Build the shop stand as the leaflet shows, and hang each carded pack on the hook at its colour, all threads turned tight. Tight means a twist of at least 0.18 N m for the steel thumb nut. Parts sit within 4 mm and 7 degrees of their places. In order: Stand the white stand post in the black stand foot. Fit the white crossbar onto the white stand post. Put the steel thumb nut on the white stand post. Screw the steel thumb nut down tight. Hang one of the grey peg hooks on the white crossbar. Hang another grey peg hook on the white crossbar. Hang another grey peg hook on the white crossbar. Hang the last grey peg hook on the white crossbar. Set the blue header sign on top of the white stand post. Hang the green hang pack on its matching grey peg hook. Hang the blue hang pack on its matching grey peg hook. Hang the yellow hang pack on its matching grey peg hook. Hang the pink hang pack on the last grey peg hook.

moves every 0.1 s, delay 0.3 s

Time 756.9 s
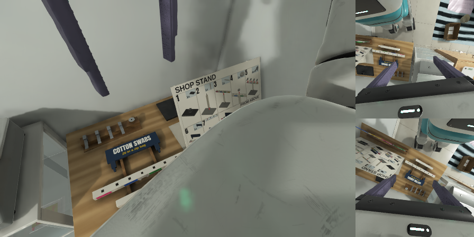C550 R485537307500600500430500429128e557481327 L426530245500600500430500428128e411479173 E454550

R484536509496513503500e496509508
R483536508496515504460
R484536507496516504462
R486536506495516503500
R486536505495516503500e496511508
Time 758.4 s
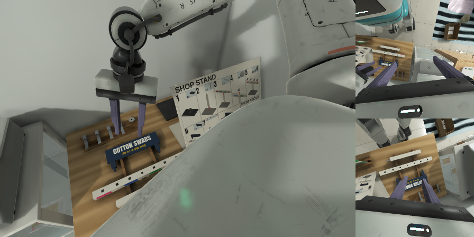C550 R466593312479596482402479504050e549505343 L426530245500600500430500428128e411479173 E454550

R499527489493516502500e503520506
R501525487493516502500e505522506
R502523486492517501500e507524506
R503520485492517501500e506524504
R504518484492516501500
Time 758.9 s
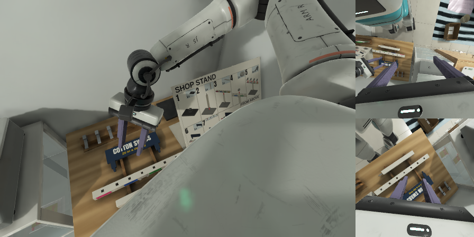C550 R465608307469593478409479536050e550516346 L426530245500600500430500428128e411479173 E454550

R506516483492516502500
R507515483492517501500
R507513483492516501500
R506511483491516501500
R507510483491516501500
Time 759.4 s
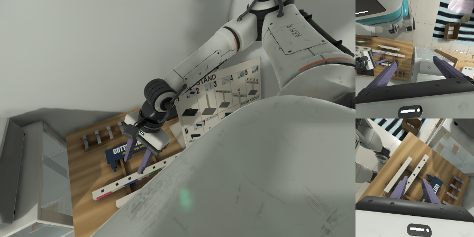C550 R467618298460589476426485565050e553527348 L426530245500600500430500428128e411479173 E454550

R508509482491516501500
R508508483492514501500
R508507484493512501500
R506505488495508501500
R504504493497504500500
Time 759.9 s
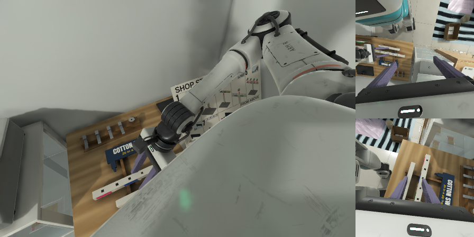C550 R471623288452584475448496585050e559538348 L426530245500600500430500428128e411479173 E454550

R502502496498502500500
hold
hold
hold
hold
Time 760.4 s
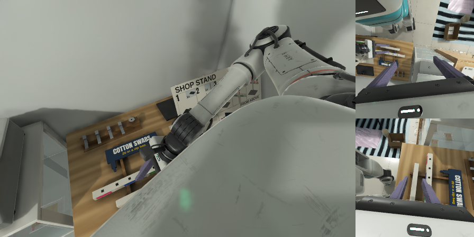C550 R473625284449582474455500589050e562543347 L426530245500600500430500428128e411479173 E454550

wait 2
R499505500
R497511500e492503501
R496516499
R496519499501500500500
R496519499
R497518500
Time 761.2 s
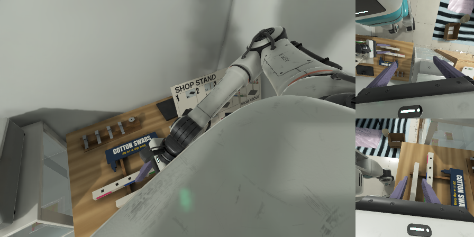C550 R472629284449582474455500589050e559545347 L426530245500600500430500428128e411479173 E454550

R498515499
R499511499
hold
hold
R500500500
